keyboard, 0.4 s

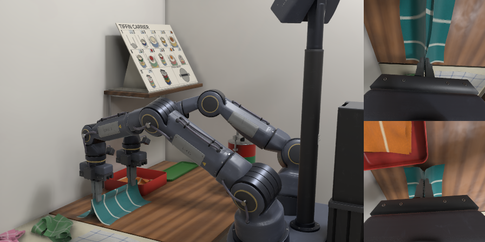R -185 552 1687, 0 100 0, 86 0 -51, 2. L -286 552 1518, 0 100 0, 86 0 -51, 2. Base. Camera 625, 0 18 98, 100 -1 0

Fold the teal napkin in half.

R> d21 r35 s11 q1 x2 L> d23 r34 s12 q1 x2
